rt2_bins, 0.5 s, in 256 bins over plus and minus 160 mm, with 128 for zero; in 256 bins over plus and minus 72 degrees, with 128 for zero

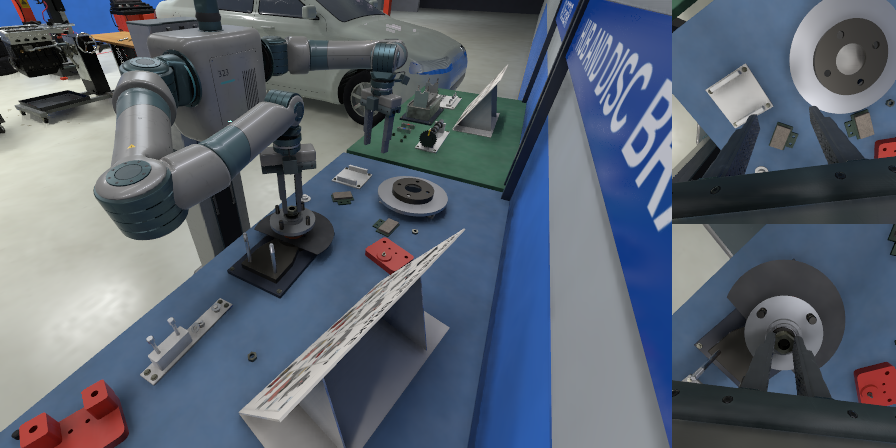R 421 -178 130, 0 0 -100, 73 69 0, 25. L 500 201 180, 0 0 -100, 92 -38 0, 71. Base. Camera 838 -722 607, -36 70 -62, 88 48 2

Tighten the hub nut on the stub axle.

0 128 129 128 128 128 25 255 128 128 128 128 128 128 114 128 128 128
